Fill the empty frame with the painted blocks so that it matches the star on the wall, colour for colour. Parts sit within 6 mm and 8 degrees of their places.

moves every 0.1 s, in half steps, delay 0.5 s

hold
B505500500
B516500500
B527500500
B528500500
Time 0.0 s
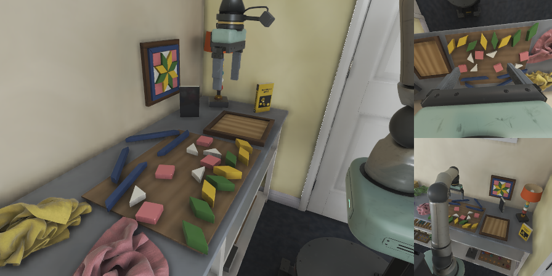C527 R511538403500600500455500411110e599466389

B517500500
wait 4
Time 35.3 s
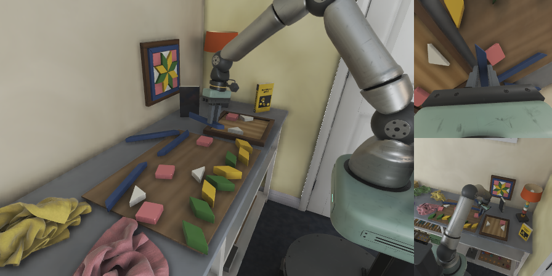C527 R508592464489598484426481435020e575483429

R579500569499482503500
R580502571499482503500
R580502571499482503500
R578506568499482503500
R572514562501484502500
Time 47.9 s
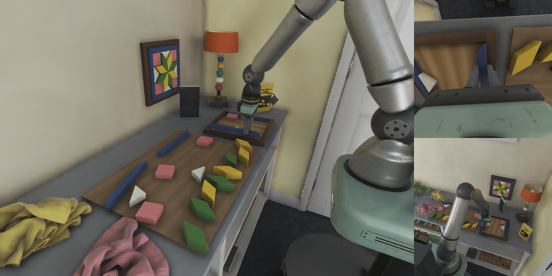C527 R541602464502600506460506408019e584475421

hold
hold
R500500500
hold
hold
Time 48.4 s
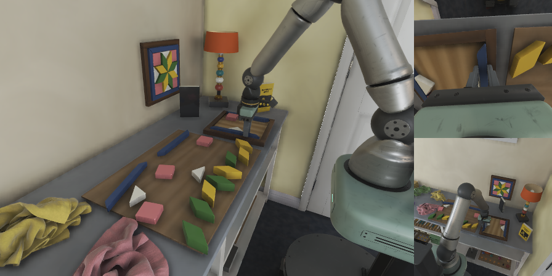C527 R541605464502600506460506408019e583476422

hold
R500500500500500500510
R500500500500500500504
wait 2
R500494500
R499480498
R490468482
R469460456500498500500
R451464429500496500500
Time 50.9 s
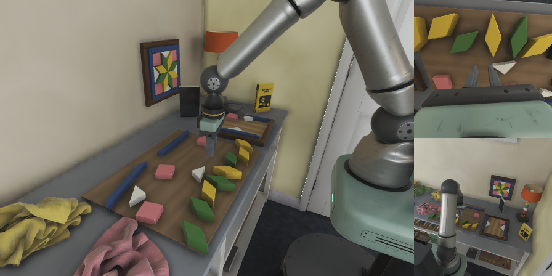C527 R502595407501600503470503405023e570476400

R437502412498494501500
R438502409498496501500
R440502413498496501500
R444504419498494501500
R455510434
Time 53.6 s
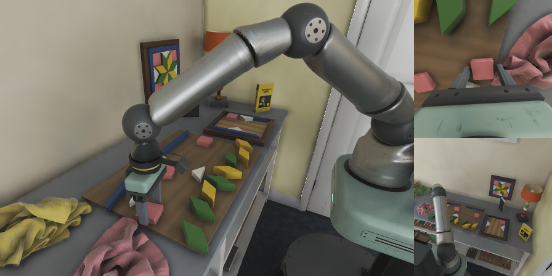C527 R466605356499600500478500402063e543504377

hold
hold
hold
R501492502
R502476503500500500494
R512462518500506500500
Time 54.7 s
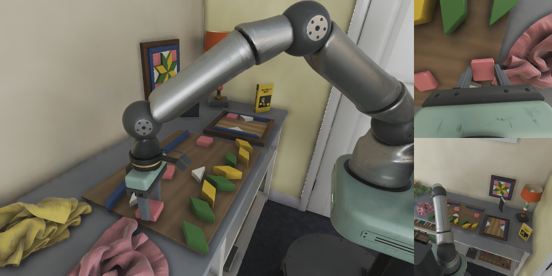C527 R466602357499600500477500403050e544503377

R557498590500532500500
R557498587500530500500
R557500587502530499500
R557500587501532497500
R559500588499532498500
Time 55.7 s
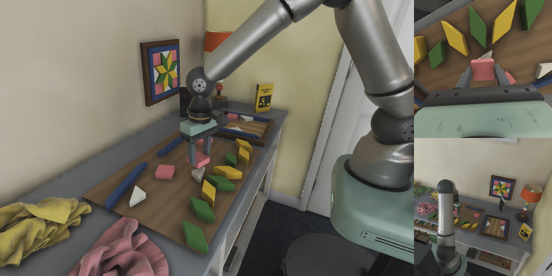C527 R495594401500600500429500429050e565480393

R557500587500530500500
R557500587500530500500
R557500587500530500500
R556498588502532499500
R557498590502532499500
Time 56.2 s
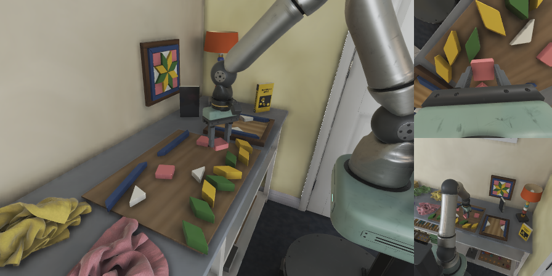C527 R512594426500600500412500453050e573475401

R557500587500530500500
R557502587500530500500
R557500587500532500500
R557500587500532500500
R559500588502530499500
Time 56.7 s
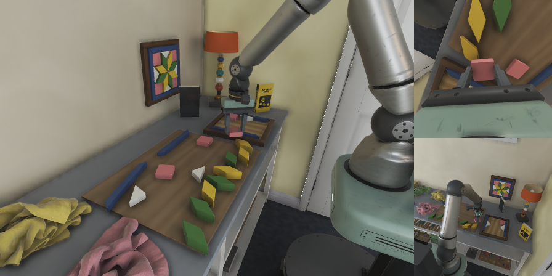C527 R527594450500600500402500482050e579473408

R556502588502530499500
R556502588500530500500
R555506583500530500500
R549508575500528500500
R536514555500520500500
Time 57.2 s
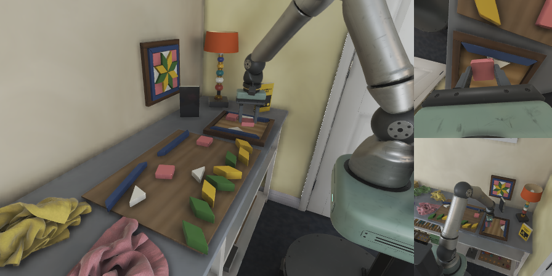C527 R544594474500600500401500512050e582474418

R519522528
R505520507503502501500
R500512500
R500504500500500500500
hold
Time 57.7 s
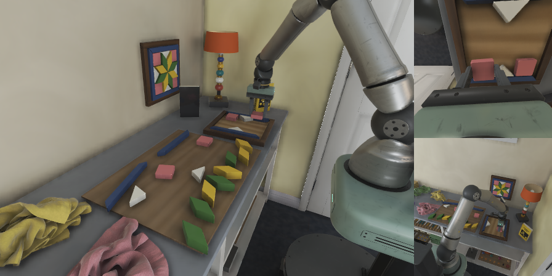C527 R558596497500600500408500538050e582479430

hold
hold
R499502498
R499504498
R500508500
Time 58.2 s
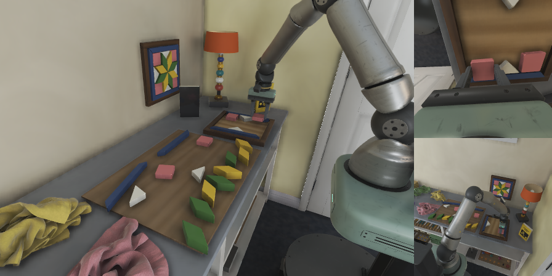C527 R560599499500600500408500540050e581482433

R500510500
R500510500
R501510502
R501512502
R501512502
R501510502
R499510503
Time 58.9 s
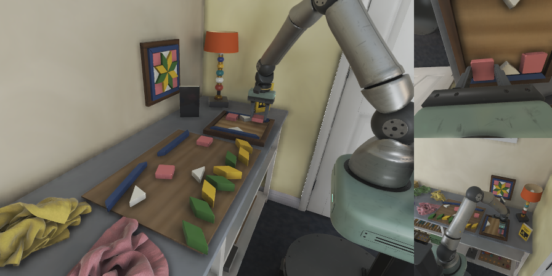C527 R559601499500600500408500540050e581482434

R498508501
R500504500
hold
hold
R500502500500500500512
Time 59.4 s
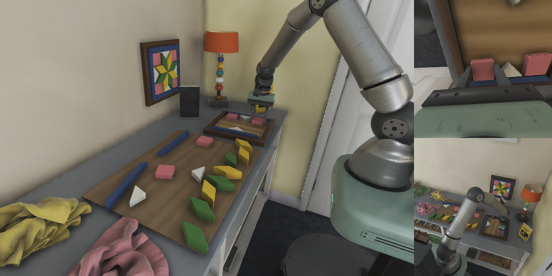C527 R560604499500600500408500540050e580484435

hold
hold
hold
R500496500
R498484497
R489470491
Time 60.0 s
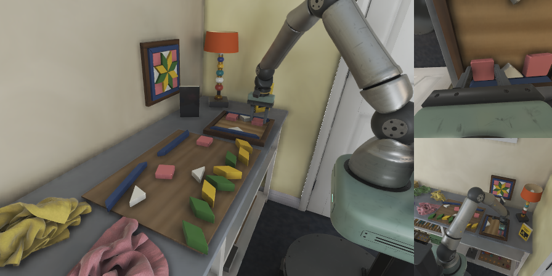C527 R560605499500600500408500540053e580484436

R466460475
R443460457
R427470443499498498500
R422484440
R418494437500498500500
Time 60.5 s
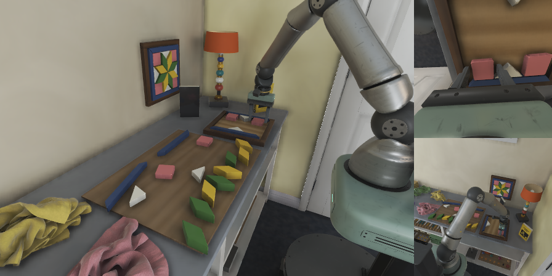C527 R559603499500600500408500540062e580484435

R417498436
R418500437500498500500
R418500437
R418500437498498501500
R420500436
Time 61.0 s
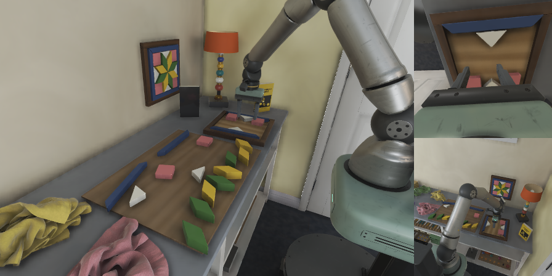C527 R542595485501600500408500539062e577480425

R418502437500498500500
R418502437
R427506443500498500500
R440508452
R463514472
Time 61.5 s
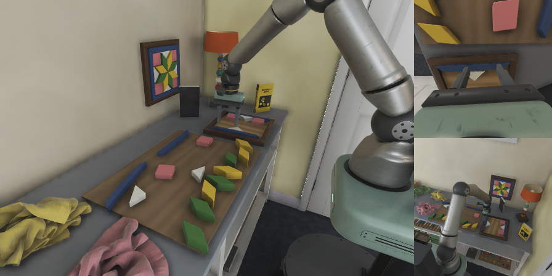C527 R519595468500600500407500538062e569482415

R486518490
R497514499
R499506498
R500502500
hold
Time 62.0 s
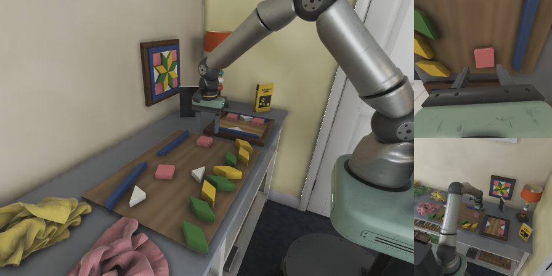C527 R499596452501600500407501536062e560486408

hold
hold
R501506502
R501516502499498503500
R500526500
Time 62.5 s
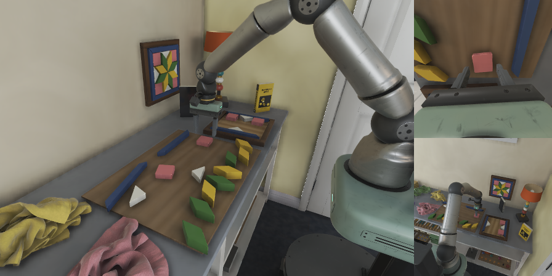C527 R498599452501600500407501536062e558488408

R502530499500500500500
R500524500
R500514500
R500506500
hold
hold
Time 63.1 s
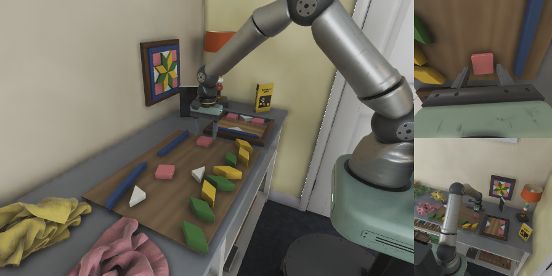C527 R499603452499600500407500536062e557489409

R500500500500500500483
hold
hold
hold
R500498500
R500486500500500500494
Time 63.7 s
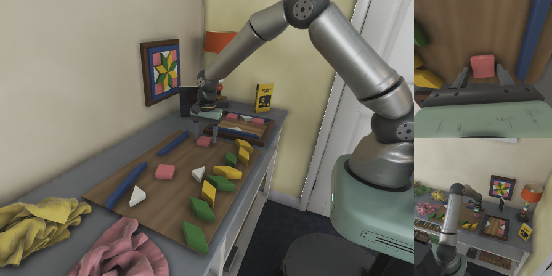C527 R499606452500600500407500536062e555491409

R503470505
R515454526
R528446548500502500500
R542458568500504500500
R550478580500504500500
R552494586499504498500
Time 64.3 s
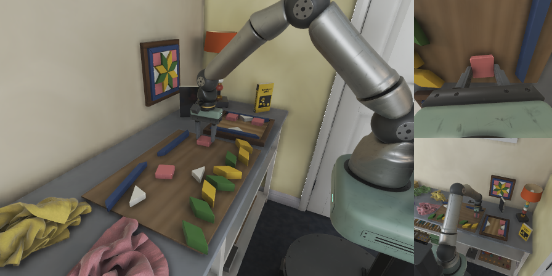C527 R499605452500600500407500536050e556490409

R551500584
R548508576500502500500
R540514565501504502500
R523522537
R509522513
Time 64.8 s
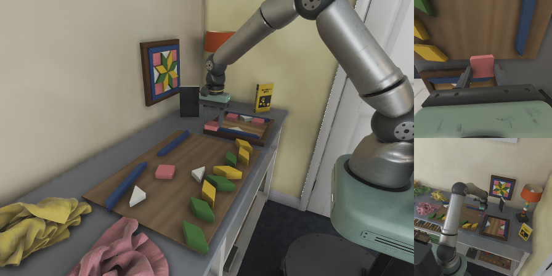C527 R508594466499600500407499538050e563486414

R501516502502500499500
hold
R500502500
hold
hold
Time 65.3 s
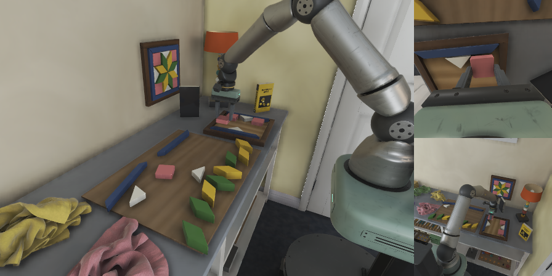C527 R519597485499600499409499540050e565488425

hold
R499502498
R499504498
R500508500
R500510500
R500510500
R500510500
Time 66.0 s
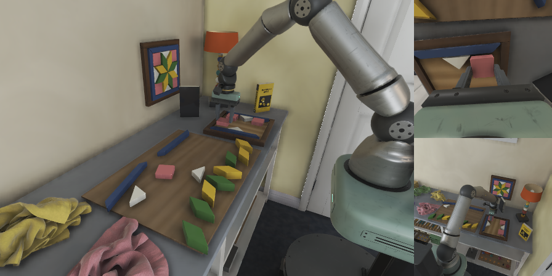C527 R519599485500600500409500540050e564489425

R500512500
R499512498
R501510497
R502510499
R500508500
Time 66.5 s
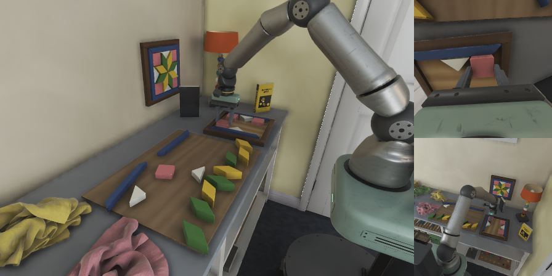C527 R519602485500600500409500541050e563490426

R498504501
hold
hold
R500502500499500498510
R500502500499500498504
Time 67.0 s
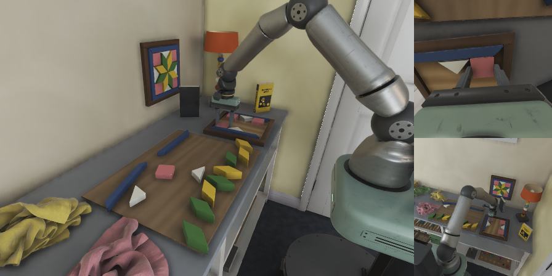C527 R519605485500600500409500540050e562492426

hold
hold
hold
R500488500
R500470500
R494444495
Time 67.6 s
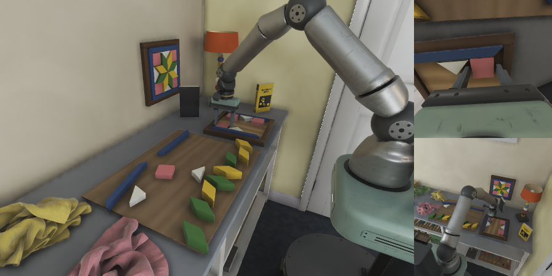C527 R519605485500600500409501540054e562492427

R486420487
R471410476
R458414463500502500500
R442432450
R430454441
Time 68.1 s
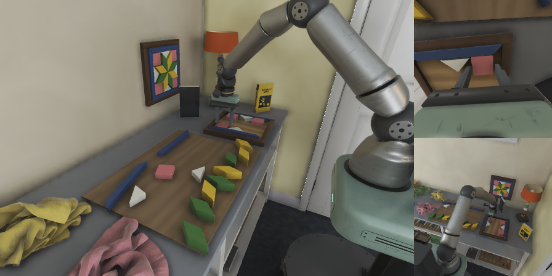C527 R519600485500600500409501541054e563491426

R422476432
R420488429
R418498430498502501500
R417500433
R418502430
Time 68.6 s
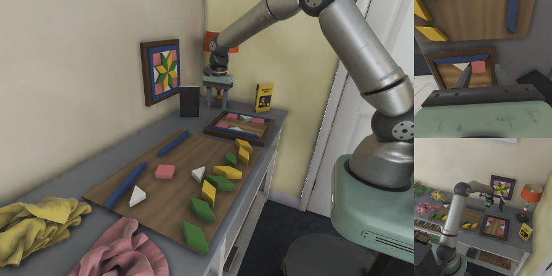C527 R507579475500600500409500541054e566484417

R418502430
R423504434
R429506440
R452512458
R476520480
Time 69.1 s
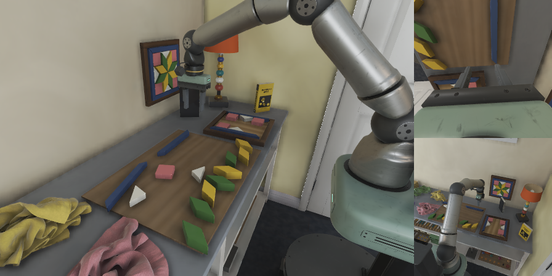C527 R485576456500600499409500542054e558489409

R494516495500502500500
R497510499
hold
hold
hold
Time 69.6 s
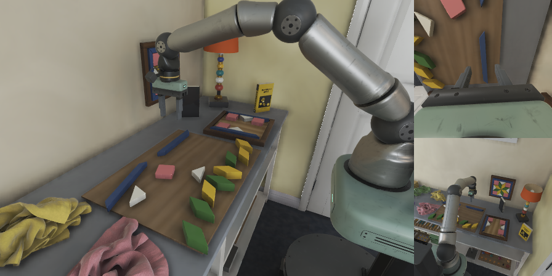C527 R467579441500600499409500542054e548499404

R502510503501500502477
R505522507
R509542513
R512558521
R513570525
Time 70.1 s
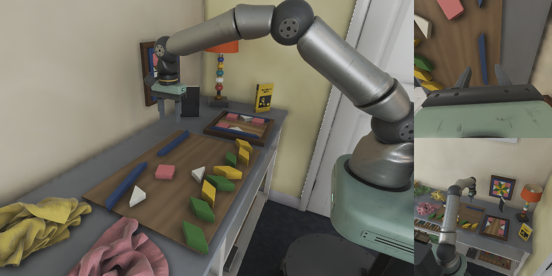C527 R467581440500600499410501543054e546500404

R511570524
R509564516
R504550509
R503536505
R501522502
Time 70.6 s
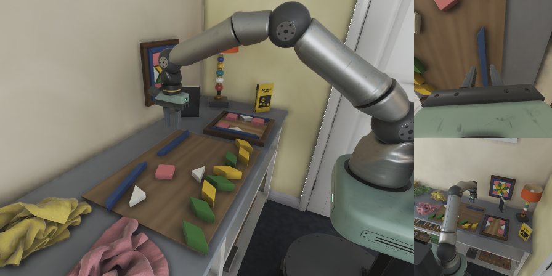C527 R469591444500600500410500543031e546502405

hold
R500502500
R500500500
hold
R500500500500500500482
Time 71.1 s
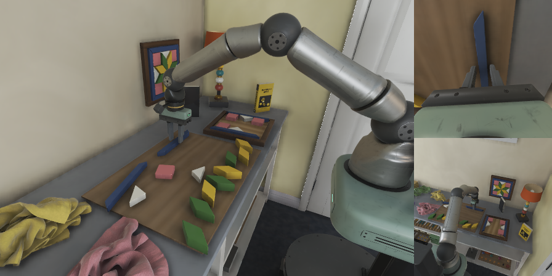C527 R471605447500600500410500543031e543507408

R500500500
hold
hold
R500496500
R502482503500500500493
R507466510500500500504
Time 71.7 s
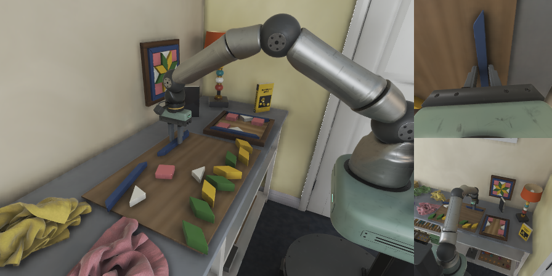C527 R471606447500600500410500543019e542508408

R527454532
R549452556500498500500
R561462575
R568480582
R572492587
R572496587
